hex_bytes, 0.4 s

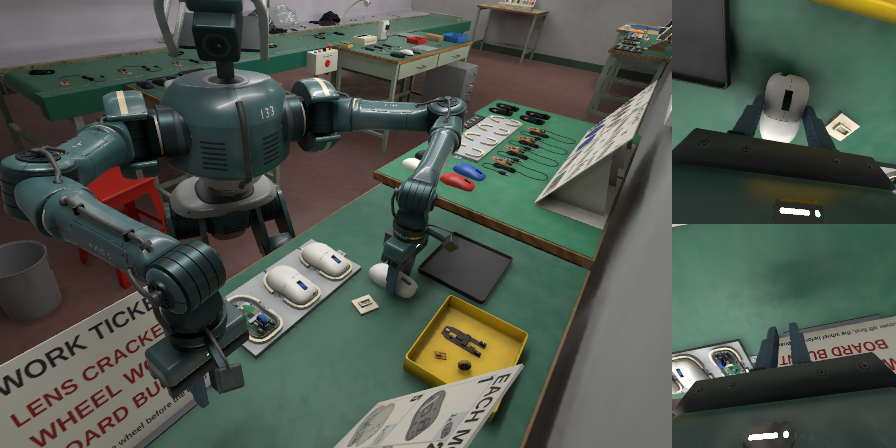R -137 496 304, -1 100 1, -62 0 -78, 16. L 177 578 631, 0 100 0, -63 0 -78, 54. Base. Camera 601, 4 57 82, 100 -7 0

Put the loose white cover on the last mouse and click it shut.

800800800800800800DA273898D54D8008008009E8800800800
